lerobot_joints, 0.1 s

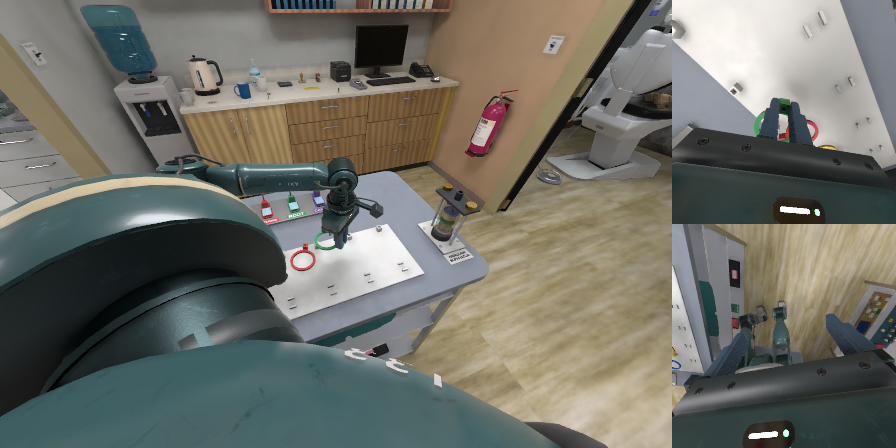R joints 133 56 -105 118 -59 98 -119, 351 -224 359, 0 0 -100, 0 -100 0, 110. L joints 36 71 -46 115 -107 89 -37, 378 348 82, 0 -1 -100, -96 -27 0, 14. Torso joints 434. Base. Head 46 44. Camera 86 60 546, 50 52 -69, 72 -69 0
{"right_j1.pos": 133.4, "right_j2.pos": 55.7, "right_j3.pos": -105.3, "right_j4.pos": 117.7, "right_j5.pos": -59.1, "right_j6.pos": 97.7, "right_j7.pos": -119.2, "right_grip.pos": 100, "left_j1.pos": 35.5, "left_j2.pos": 70.6, "left_j3.pos": -45.7, "left_j4.pos": 114.5, "left_j5.pos": -107.4, "left_j6.pos": 88.6, "left_j7.pos": -36.7, "left_grip.pos": 13, "t1.pos": 433.8, "forward.pos": 0.0, "left.pos": 0.0, "turn_left.pos": 0.0, "pan.pos": 46.5, "tilt.pos": 44.0}

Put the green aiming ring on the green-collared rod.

{"right_j1.pos": 133.4, "right_j2.pos": 55.7, "right_j3.pos": -105.3, "right_j4.pos": 117.7, "right_j5.pos": -59.1, "right_j6.pos": 97.7, "right_j7.pos": -119.2, "right_grip.pos": 100, "left_j1.pos": 36.1, "left_j2.pos": 74.2, "left_j3.pos": -42.6, "left_j4.pos": 111.1, "left_j5.pos": -103.4, "left_j6.pos": 89.8, "left_j7.pos": -24.5, "left_grip.pos": 6, "t1.pos": 433.8, "forward.pos": -0.1, "left.pos": 0.0, "turn_left.pos": 0.0, "pan.pos": 46.4, "tilt.pos": 44.0}
